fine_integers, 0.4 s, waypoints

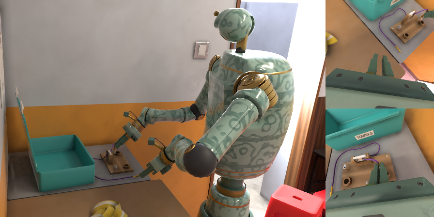R 514 -214 65, 70 24 -68, 34 -94 1, 4. L 386 79 80, 58 -34 -74, -50 -86 0, 14. Base. Camera 440 1208 695, -9 -95 -29, -99 6 9
51354,-21440,6487,-27199,-4796,-11980,397,38567,7854,8029,26678,-7187,10303,1397,0,0,0

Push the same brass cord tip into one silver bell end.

49942,-22981,6949,-27260,-4778,-11817,0,38558,7859,8035,26648,-7019,10225,1397,7,-7,-1
